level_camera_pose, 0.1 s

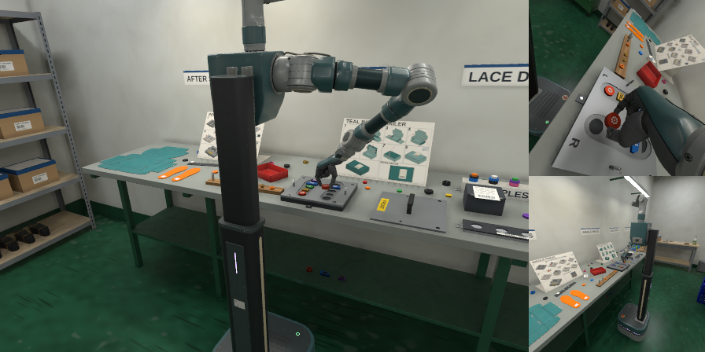R 231 523 1250, 0 100 0, -83 0 56, 16, tips 15 26 124, 16 69 125, 7 45 63, -10 43 56, -22 42 51. Base. Camera 603, -2 35 93, 100 4 0
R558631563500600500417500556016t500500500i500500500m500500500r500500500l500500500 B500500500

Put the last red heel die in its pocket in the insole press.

R558636558500600500413500549001t501516496i502484496m500499500r500499500
